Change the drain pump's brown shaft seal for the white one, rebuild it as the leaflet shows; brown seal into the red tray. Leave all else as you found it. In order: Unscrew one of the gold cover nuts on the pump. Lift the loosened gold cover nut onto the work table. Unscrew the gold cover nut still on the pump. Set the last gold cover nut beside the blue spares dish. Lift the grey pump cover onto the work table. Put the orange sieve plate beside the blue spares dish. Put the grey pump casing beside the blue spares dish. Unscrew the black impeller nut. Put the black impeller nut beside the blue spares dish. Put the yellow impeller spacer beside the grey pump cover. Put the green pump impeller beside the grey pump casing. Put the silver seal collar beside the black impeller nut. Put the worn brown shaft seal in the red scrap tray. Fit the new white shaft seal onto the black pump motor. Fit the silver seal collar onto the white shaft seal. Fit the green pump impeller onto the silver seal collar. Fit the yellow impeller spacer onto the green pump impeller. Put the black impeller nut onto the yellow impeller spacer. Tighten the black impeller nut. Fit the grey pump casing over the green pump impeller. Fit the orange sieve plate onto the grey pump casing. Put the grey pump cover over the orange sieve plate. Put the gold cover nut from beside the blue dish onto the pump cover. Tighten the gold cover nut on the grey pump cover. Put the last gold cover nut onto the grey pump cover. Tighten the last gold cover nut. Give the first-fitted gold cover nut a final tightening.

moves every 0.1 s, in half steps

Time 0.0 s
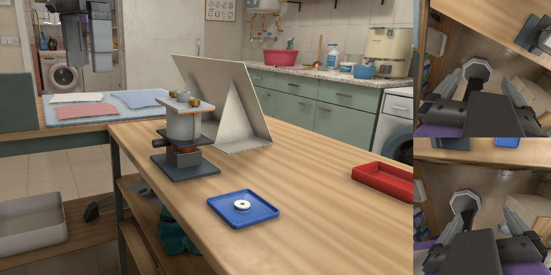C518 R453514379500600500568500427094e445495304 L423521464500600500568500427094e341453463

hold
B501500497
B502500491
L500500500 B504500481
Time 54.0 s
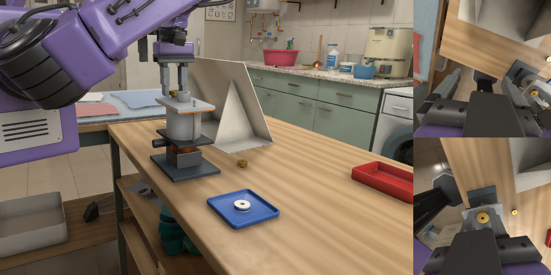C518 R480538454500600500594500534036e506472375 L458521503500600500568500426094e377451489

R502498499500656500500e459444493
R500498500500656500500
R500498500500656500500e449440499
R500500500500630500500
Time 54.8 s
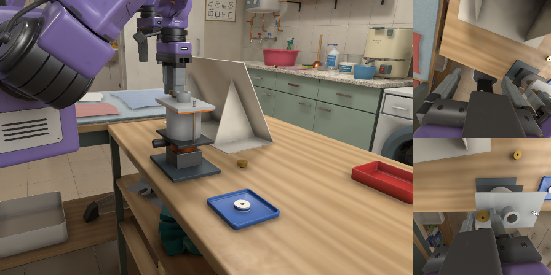C518 R480538454500600500562500421036e495459375 L458521503500600500568500426094e377451489

hold
R500500500500500500464
R500500500500498500500
R500500500500490500500
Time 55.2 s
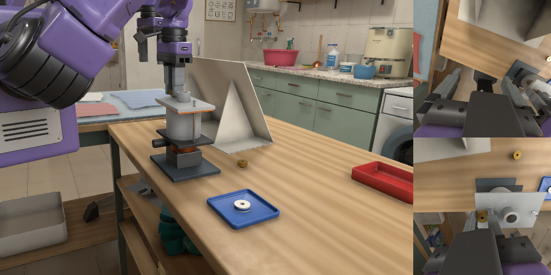C518 R480538454500600500562500422025e495459375 L458521503500600500568500426094e377451489

R498500501500452500500e521522497
R498500501500410500500
R498500501500376500500e549552497
R498500501500360500500
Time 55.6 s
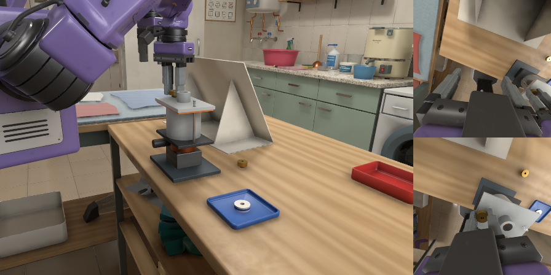C518 R480538454500600500592500460025e499463375 L458521503500600500568500426094e377451489

R498500501500356500500
R500500500501356502500e542558501
R500500500501358502500
R500500500501358502500e539562503
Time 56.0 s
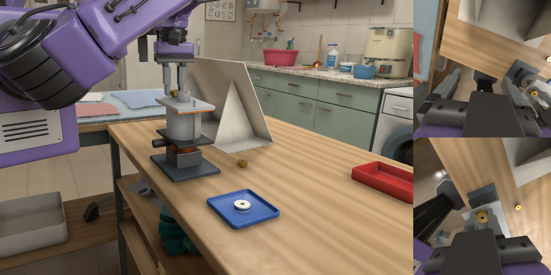C518 R480538454500600500592500539025e506472375 L458521503500600500568500426094e377451489

R500500500500358500500
R500500500500356500500e530560508
R500500500500358500500
R500498500500358500500e524560509
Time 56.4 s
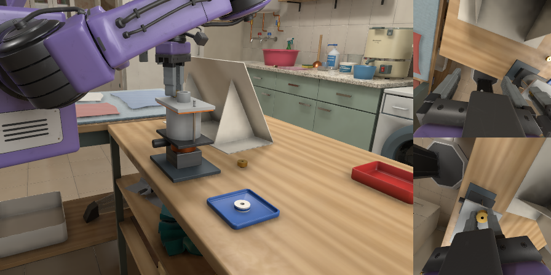C518 R480538454500600500535500594025e511481376 L458521503500600500568500426094e377451489

R500498500500358500500
R500496500500356500500e518556511
R500496500500356500500
R500494500500358500500e512556514
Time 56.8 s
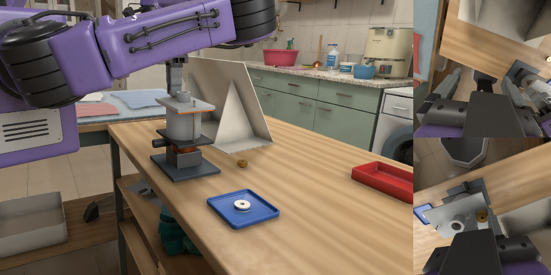C518 R480537454500600500456500590025e514491378 L458521503500600500568500426094e377451489

R500494500500358500500
R499496498500366500500e507554517
R500500500500402500500
R498500501500446500500
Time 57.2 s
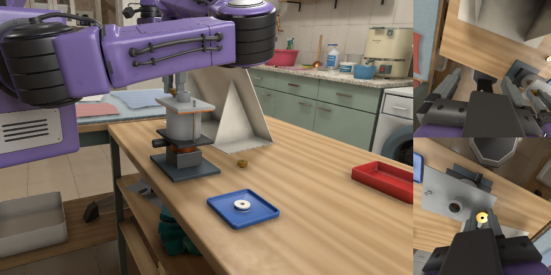C518 R480537454500600500409500541025e516499380 L458521503500600500568500426094e377451489

hold
hold
hold
hold
R501474497
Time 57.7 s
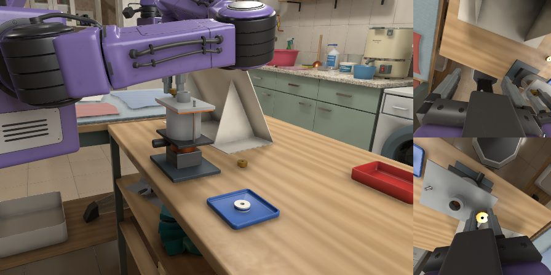C518 R480537454500600500407500537025e516500380 L458521503500600500568500426094e377451489

R504450491500506500500
R519428464500530500500
R536428434500560500500e502442423
R554450398500592500500e505452380
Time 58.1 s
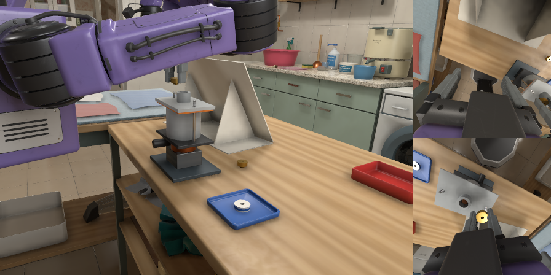C518 R482528450500600501413500549025e515493375 L458521504500600500568500426094e377451489

R568480374498614501500e504474353
R574516363498628501500
R574542363498636501500
R567568372498640501500
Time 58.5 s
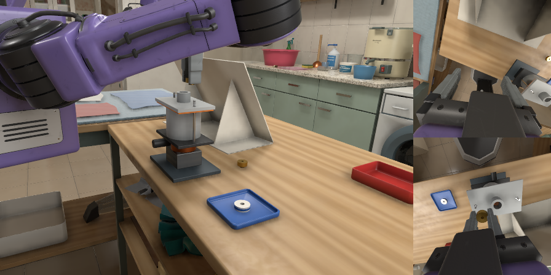C518 R494527429500600501463499593025e515490350 L458521503500600500568500426094e377451489

R562588382498640501500
R553610396498636501500e470566379
R544628412498630501500e470572402
R532644436498614501500
